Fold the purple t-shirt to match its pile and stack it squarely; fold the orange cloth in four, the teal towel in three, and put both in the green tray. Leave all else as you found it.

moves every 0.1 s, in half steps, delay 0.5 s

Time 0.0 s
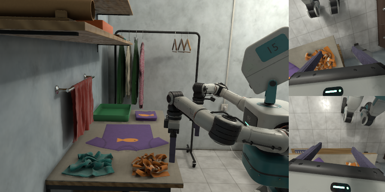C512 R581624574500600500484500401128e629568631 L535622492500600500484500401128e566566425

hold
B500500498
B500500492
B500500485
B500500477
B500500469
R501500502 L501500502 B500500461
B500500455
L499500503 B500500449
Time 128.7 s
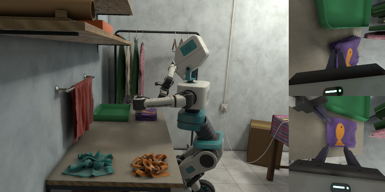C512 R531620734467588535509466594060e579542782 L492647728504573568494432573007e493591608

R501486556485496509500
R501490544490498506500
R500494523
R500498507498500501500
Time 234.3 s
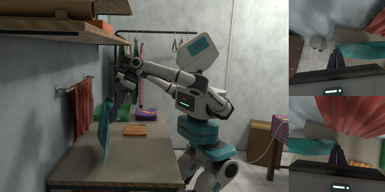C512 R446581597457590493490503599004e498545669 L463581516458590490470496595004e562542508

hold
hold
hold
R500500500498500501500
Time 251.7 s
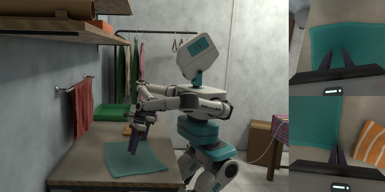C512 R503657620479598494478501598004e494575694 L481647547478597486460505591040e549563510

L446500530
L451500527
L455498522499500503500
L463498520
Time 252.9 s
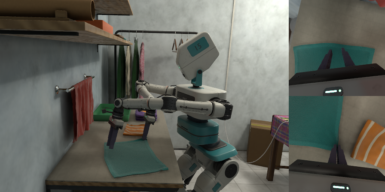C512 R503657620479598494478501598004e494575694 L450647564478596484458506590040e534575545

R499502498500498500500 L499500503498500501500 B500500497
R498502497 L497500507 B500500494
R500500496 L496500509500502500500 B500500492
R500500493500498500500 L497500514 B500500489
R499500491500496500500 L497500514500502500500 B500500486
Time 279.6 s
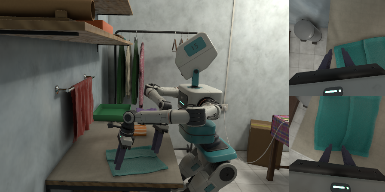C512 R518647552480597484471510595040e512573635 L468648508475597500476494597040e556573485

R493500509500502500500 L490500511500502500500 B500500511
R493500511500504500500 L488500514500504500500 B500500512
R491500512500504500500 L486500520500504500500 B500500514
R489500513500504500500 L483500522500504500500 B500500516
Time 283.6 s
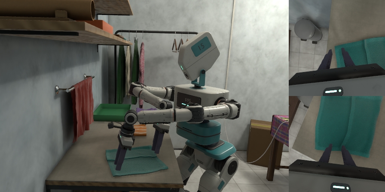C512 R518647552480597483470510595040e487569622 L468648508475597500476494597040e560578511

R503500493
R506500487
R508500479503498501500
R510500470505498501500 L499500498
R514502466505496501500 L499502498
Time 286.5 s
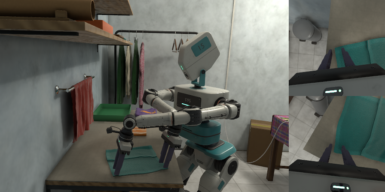C512 R528654525475597496462494592040e510576593 L467654507475597500476494597040e559582512

hold
hold
R498502501 L500502500
R497504499 L499504498
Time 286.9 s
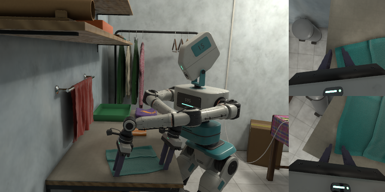C512 R528656524475597496462494592040e510577593 L467656507475597500476494597040e558583513

R497510499 L499510498
R500516500 L498518501
R500516500 L498518501
R497512499 L498512501
hold
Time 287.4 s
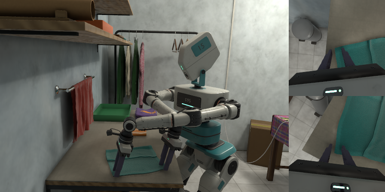C512 R528657524475597496462494592040e510577593 L467657507475597500476494597040e558583512

hold
R499508498 L500510500
L500508500
R498508501502500499493 L499508503500502500493
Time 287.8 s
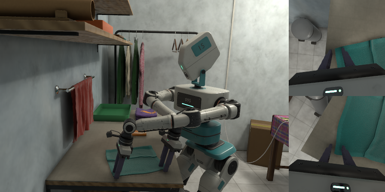C512 R528659524475597496462494592040e510578592 L467659507475597500476494597040e558584514

R498506504 L499508505
R495506508500500500486 L498508508500500500486
R495506510 L497506511
R495506510500500500479 L497506514502500499479
R497506507 L499506505
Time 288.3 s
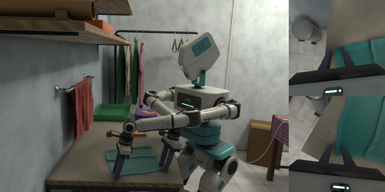C512 R528659524475597496461494592040e510578592 L467659507475597500476494597040e558584513

R497506507502500499493 L499506505500500500493
R496506509 L498506508
R497506507500500500494 L499506505500500500494
R496506509500500500494 L498506508500500500494
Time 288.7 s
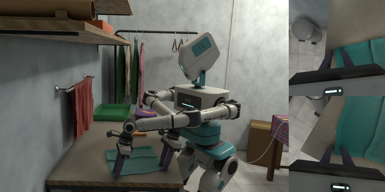C512 R527658526475597496462494592020e509578594 L466658509475597500477494597020e558584514

R499508505 L499508505
L499506505
hold
hold
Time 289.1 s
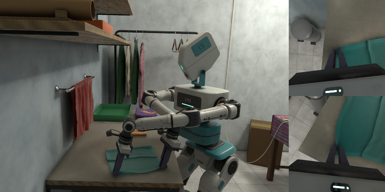C512 R526658527475597496462494592006e508578595 L466658510475597500476494597006e558584514

R499506505 L499504505
R499502505 L499500505
R497498507 L498496508
R497494507500500500500 L498490508503502501500
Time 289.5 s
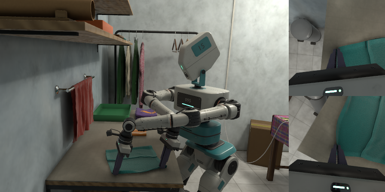C512 R526658528475597495461494592005e507577595 L466658510475597499476494597005e558584514

R497488507 L498486508
R500484507 L497484507501500502500
R499482510499500498500 L496482509501500502500
R496482512497502499500 L497478511501500502500
R494480513 L495476515501500502500
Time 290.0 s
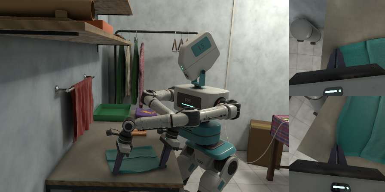C512 R526658529475597496461494592005e506577596 L466658511475597500476494597005e557583514

R495480515 L494478518501500502500
R494480518499500498500 L495478519504500502500
R495480519 L494478520
R495480522 L493478523501502502500
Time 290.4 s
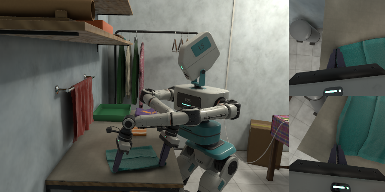C512 R525654530476597495461495592005e504574598 L465654513474597501477493597005e558581514

R494482525498500501500 L491480528501502502500
R490482527 L493480530502500503500
R491482528 L491482531
R491486528499502498500 L490482530503500501500
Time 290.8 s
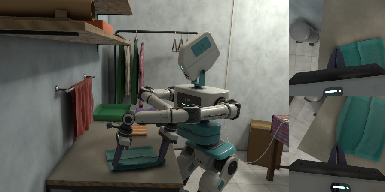C512 R524650534476597494462497592005e501571602 L464649517472596503477491597005e558579514

R490488530 L490484534504502502500
R489488532497500499500 L490486534
R490486534 L490488534501500502500
R490488534 L489488537501500502500
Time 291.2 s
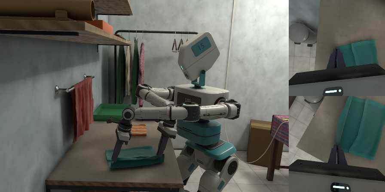C512 R522646539475597492462498592005e497568607 L463645523471596504478489597005e557576515

R490492534500502500500 L490490538502502503500
R488494535 L490492538
R488494535499500498500 L488494538503500501500
R488498535497500499500 L488498538504500502500
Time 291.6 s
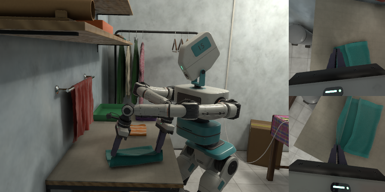C512 R521643546476597491462500593005e492566613 L460641530469595505478487597005e555575519

R490500534 L489502537
R490502534 L489502537
R488502535499500498500 L489502539502500503500
R488502535 L489502539
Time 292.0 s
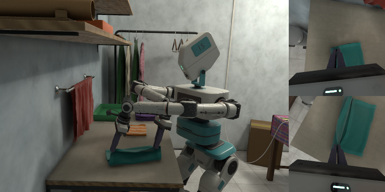C512 R518641554476597490463500593005e488565620 L458639538468595507479486597005e553574522

R490504534 L489502537501502502500
R491504531498502501500 L490504534501502502500
R490506530 L491506531502500503500
R491508528 L491508531502500503500
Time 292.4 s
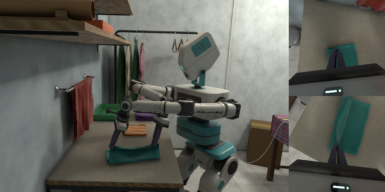C512 R516641561476596489463502593005e485565628 L456639546467594508479484597005e552575526

R491510528499500498500 L491512531
R491512528 L493514530503500501500
R493514527497500499500 L491516528504500502500
R493516523e495502526 L491516524
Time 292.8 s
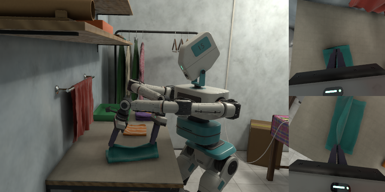C512 R513642568476596487464503593005e482566635 L453640554465593510481483597005e550576531

R494516520 L493516523502502503500
R495516519 L496518521
R496516516497502499500 L496518516
R495516515 L496518516501500502500
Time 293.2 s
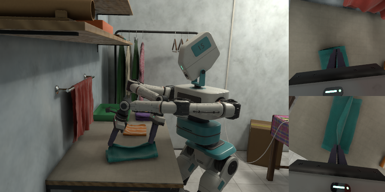C512 R512644575477596486464504593005e480568643 L452642561464593511481481596005e548578535

R496516512 L497518514502500503500
R498516508498500501500 L496518509
R498514508 L497516507
R498512508 L498514508501502502500
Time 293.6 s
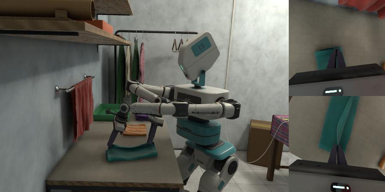C512 R510648579477596485464505593005e479569647 L450646566462592513482479596005e548580537

R498512504 L499512505
R499510503 L499510503
R499506503499500498500 L499506503
hold
